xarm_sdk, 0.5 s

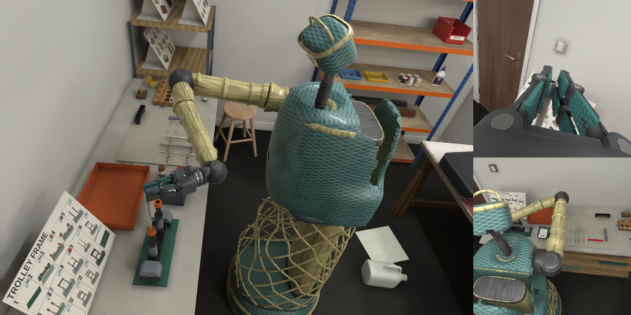R 612 322 424, 86 50 0, 50 -86 0, 13. Base. Camera 399 1040 1223, -5 -75 -65, -99 -2 10
arm.set_servo_cartesian([611.6, 322.4, 423.6, -145.6, -89.8, -4.1])
arm.set_gripper_position(96)
base.move(0.0, 0.0, 0.0)

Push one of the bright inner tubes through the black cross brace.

arm.set_servo_cartesian([611.6, 322.1, 349.7, -151.8, -89.8, 2.1])
arm.set_gripper_position(47)
